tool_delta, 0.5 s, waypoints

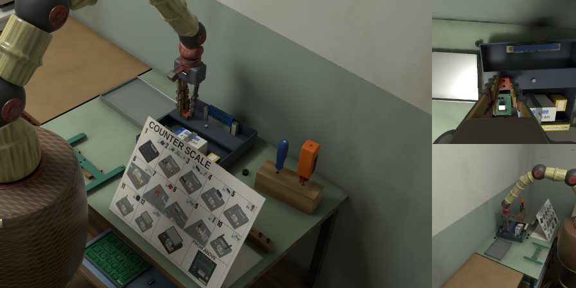R 5 1270 1612, 0 100 0, 79 0 -61, 25. Base. Camera 1367, 5 66 75, 100 -8 0

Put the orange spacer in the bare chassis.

R500500503500500499515 B501501500
